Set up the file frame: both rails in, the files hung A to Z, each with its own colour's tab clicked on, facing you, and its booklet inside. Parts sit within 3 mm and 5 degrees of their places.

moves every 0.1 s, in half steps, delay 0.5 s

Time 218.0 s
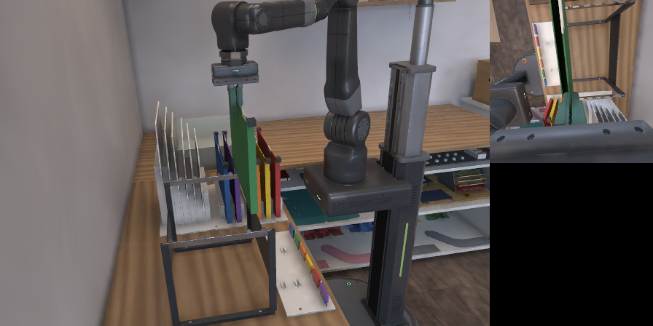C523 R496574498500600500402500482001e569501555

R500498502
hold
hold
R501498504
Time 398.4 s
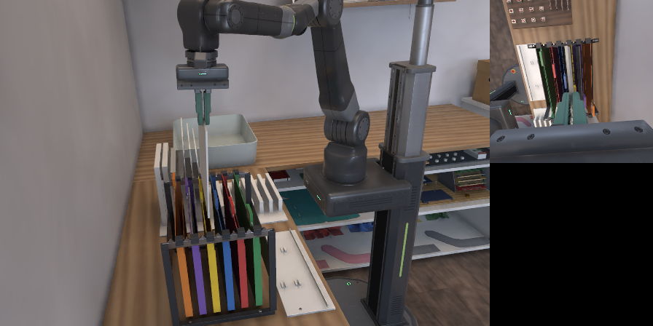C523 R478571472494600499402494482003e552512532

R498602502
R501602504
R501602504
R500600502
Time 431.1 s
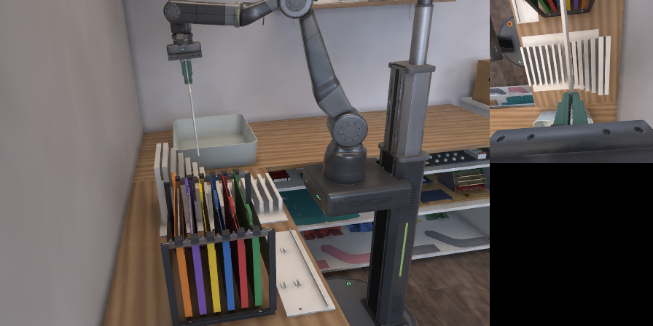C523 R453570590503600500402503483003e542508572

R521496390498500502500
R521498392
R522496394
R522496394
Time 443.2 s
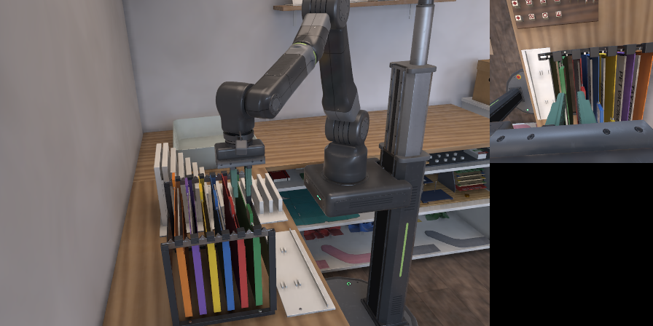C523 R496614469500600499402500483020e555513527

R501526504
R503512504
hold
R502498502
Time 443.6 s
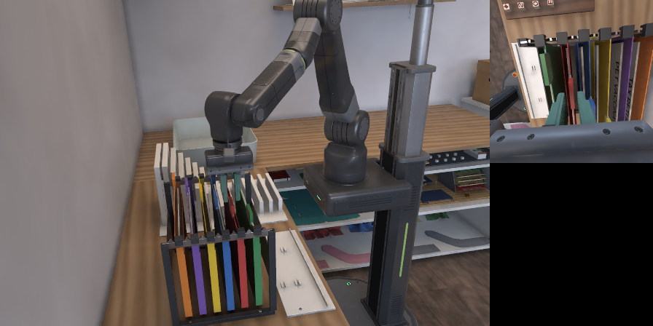C523 R491622473500600499402500482020e551515527

hold
R500498502500500500480
hold
hold
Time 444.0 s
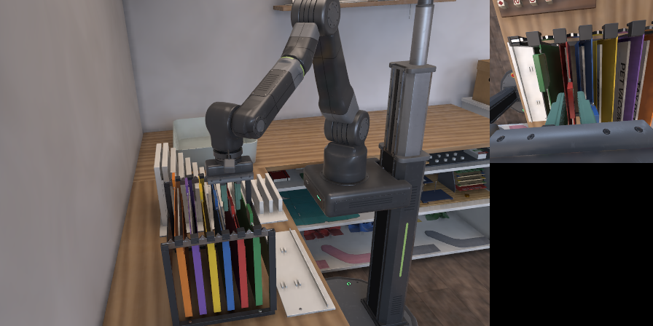C523 R491627473500600500402500483020e549516524

hold
hold
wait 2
R502494502
R502492502
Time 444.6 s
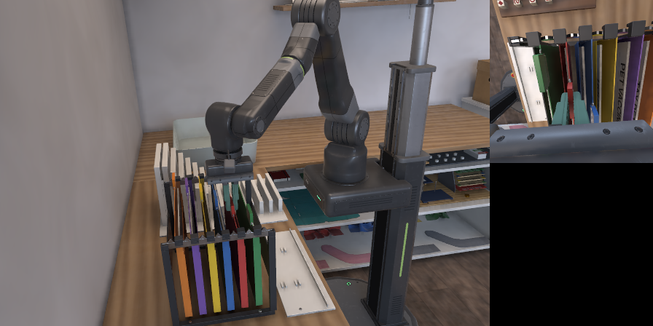C523 R491627473500600500402500483006e549516524

R503496504
R503500504
hold
R502500502500500500513
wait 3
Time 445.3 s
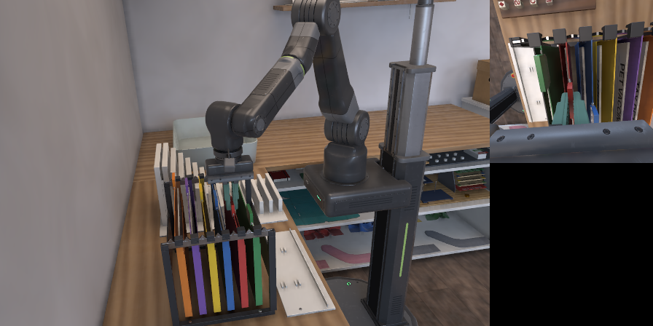C523 R491626473500600499402500483006e549516525

hold
hold
hold
hold
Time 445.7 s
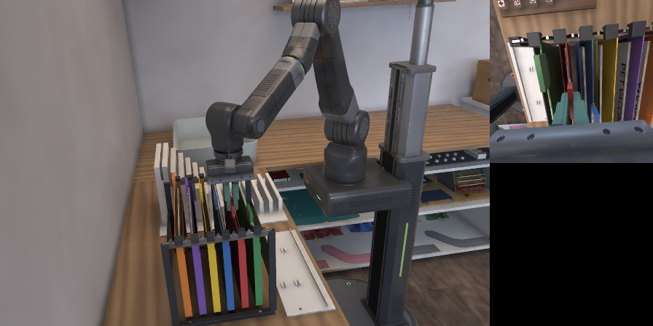C523 R491627473500600500402500482006e549516524

R500476502
R499454504
R487436517
R472436532
R447458553
R430486569
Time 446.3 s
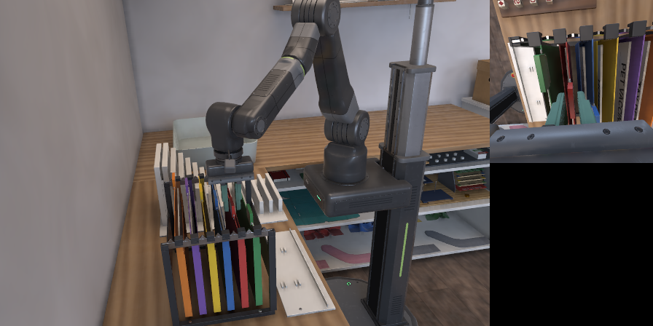C523 R491625473500600500402500483019e549516525

R422500577
R422502577
R422502579
R425504574
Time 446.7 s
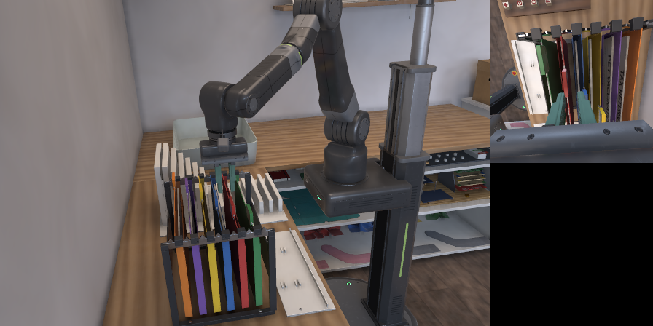C523 R485614479500600499402500482019e550513531

R443514560
R461526540
R482538522
R495546507
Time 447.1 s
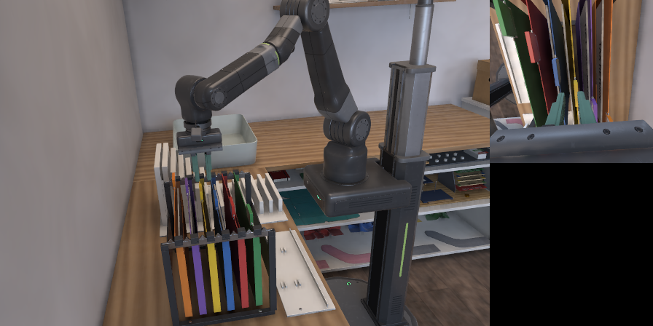C523 R470614493501600499402500483019e543514534

R502542502
R502530500
R502516502
hold
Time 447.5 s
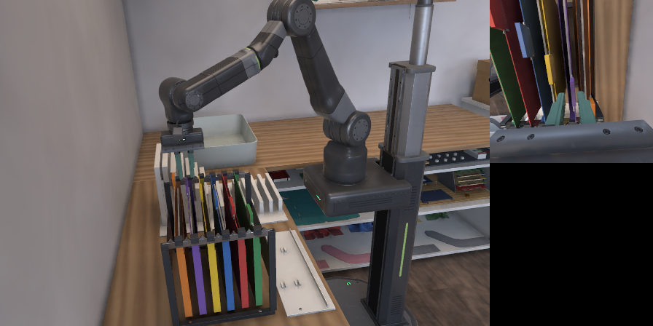C523 R458619504501600499402500482019e534518537

hold
hold
R502498502500500500480
hold
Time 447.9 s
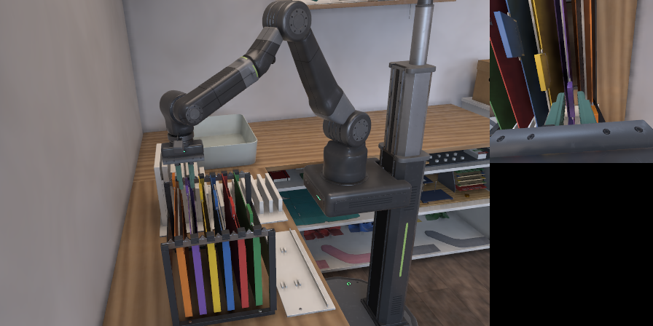C523 R458627504500600500402500482019e531520535

hold
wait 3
R500496502
R500494502
R502492502500500502500
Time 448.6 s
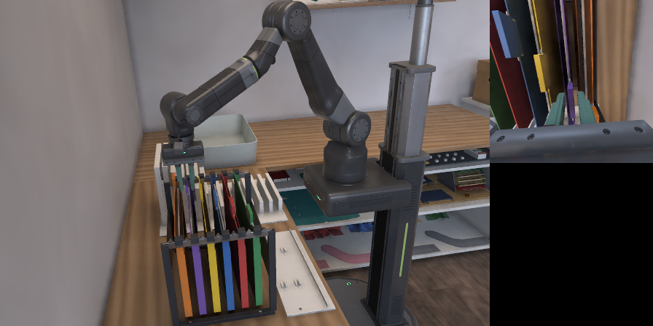C523 R458627504500600500402500482007e531520535

R503492504499500504500
R505494503499500504500
R502496502497500505500
R502498500497500505500
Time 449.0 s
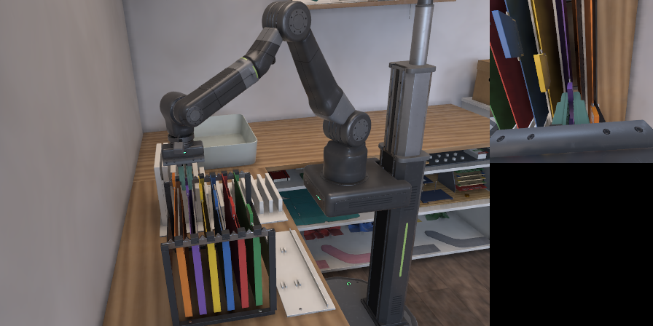C523 R458627504500600500402500482007e531520535

R502496502499500504500
R503496504
R502496502498500502500
hold
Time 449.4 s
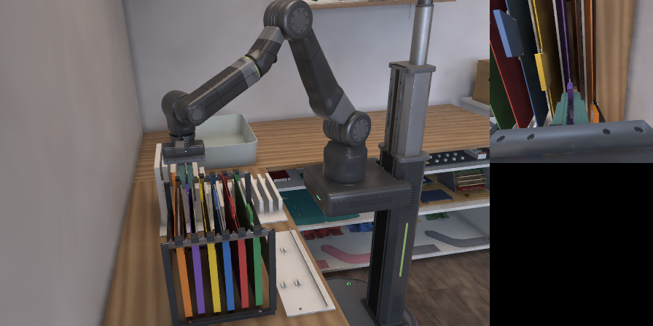C523 R458626504498600500402498482006e533519536

R502496502500500498500
R500498502
R500498502499500496500
R500498502
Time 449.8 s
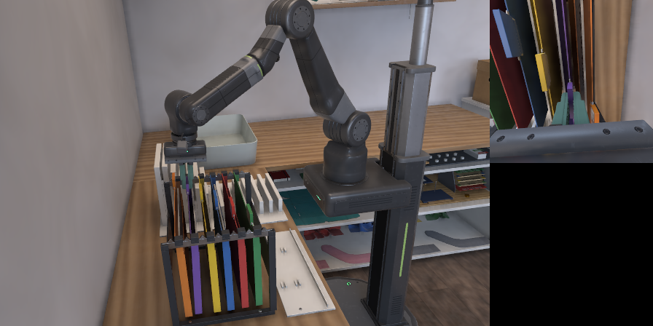C523 R458626504495600500402495482006e534518536

R500498502499500496500
R502498502499500496500
R502498502499500496500
R500498502
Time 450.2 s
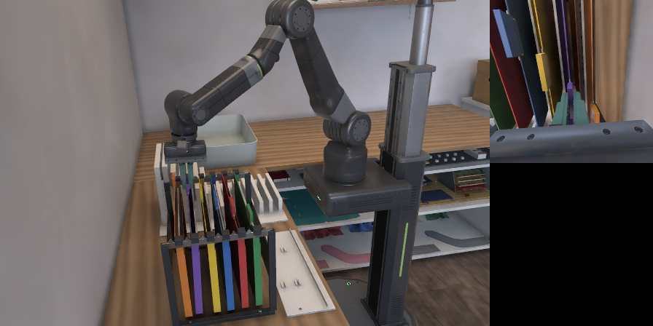C523 R458626504496600500402496482006e533519536

R500500502500500498500
R502502502
hold
R503498504500500500513
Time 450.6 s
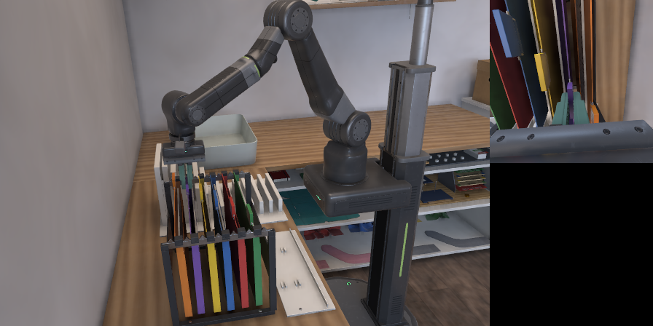C523 R458626504499600500402499482006e532520535

hold
hold
hold
hold
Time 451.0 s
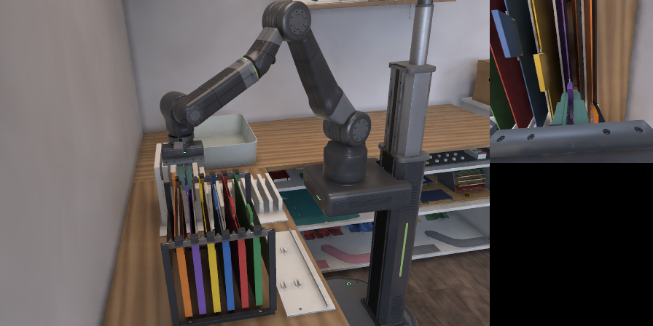C523 R458627504500600500402500482006e531520535

hold
hold
hold
R502482502
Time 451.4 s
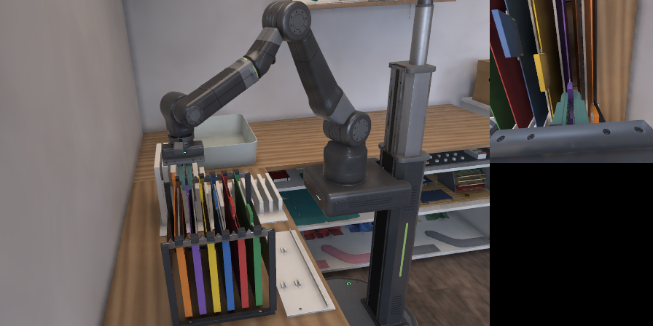C523 R458627504500600500402500482020e531520535

R500462502
R494438509
R482432520
R463456538
R449492551
R456520544
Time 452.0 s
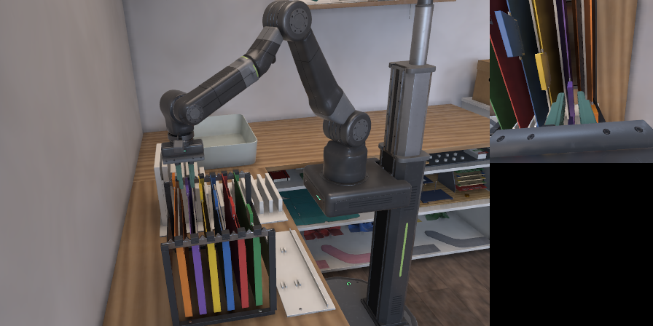C523 R458624504500600500402500482019e532520535

R474532525
R494542511
R501544504
R502538502
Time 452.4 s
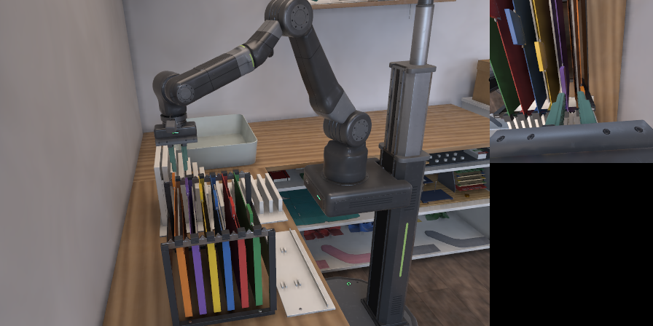C523 R452614510500600500402500482019e533518539

R502526502
R502512502
hold
hold
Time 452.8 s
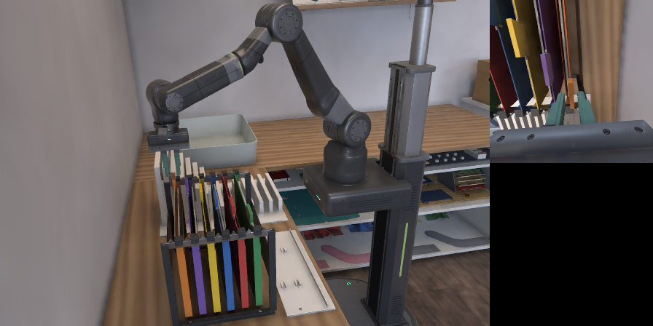C523 R447623514500600500402500482019e526522539

hold
R502498502500500500480
hold
hold
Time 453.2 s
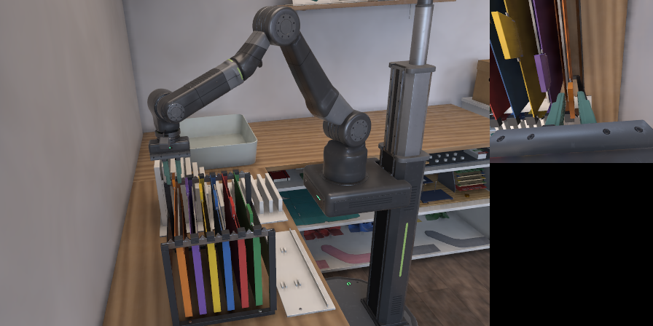C523 R447627514500600500402500482019e525523539

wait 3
R500496502
R500494502
R502492502498500502500
R502494502499500504500
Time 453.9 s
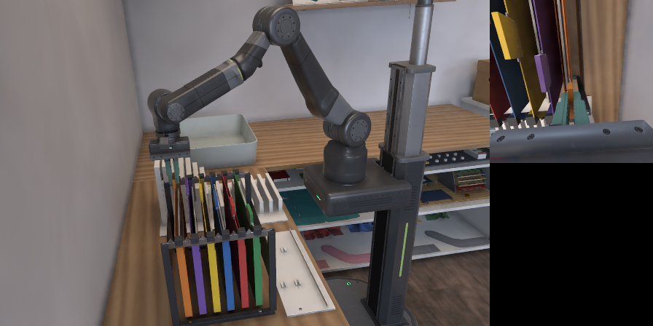C523 R447627514500600500402500482007e525523539

R504494501499500504500
R504496501497500505500
R502496502497500505500
R502496502499500504500
R502498502498500502500
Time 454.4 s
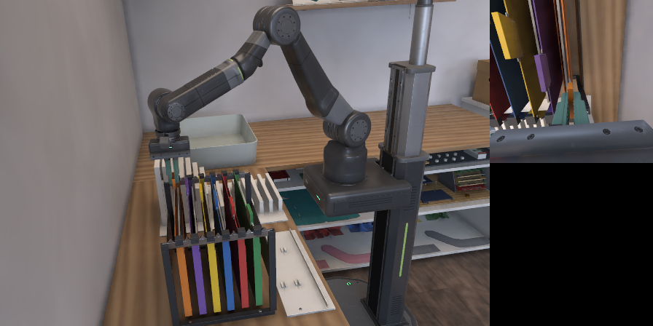C523 R447626514499600500402499483007e525523539

R502498502
hold
hold
R502498502500500498500
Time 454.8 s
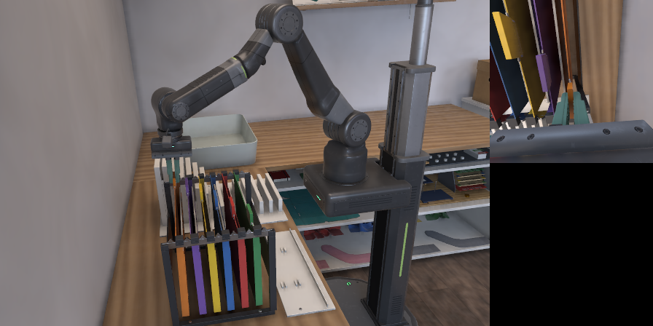C523 R447626514495600500402495483006e527521539

R502498502499500496500
R500498500499500496500
R500498500499500496500
R502498502499500496500
R502498502499500496500
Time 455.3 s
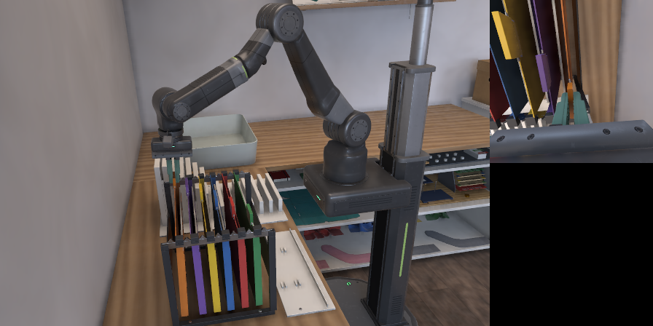C523 R447626514495600500402495483006e527521539

R500498502
R500500502
R502500502
R502500502
